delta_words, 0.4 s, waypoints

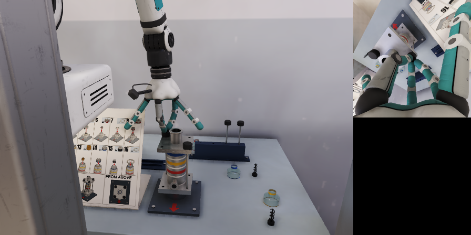R -37 297 752, 5 100 -6, 24 4 97, 6, tips 0 -11 147, 108 -35 133, 7 9 147, -7 7 146, -113 -37 129. Base. Camera 520, 0 34 94, 100 1 0

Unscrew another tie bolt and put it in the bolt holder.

R left 1 down 7 near 2 tipnear 2 ccw 47 tipleft 3 close 1t500501500i505499496m499499500r500501501l500500500 B500500500
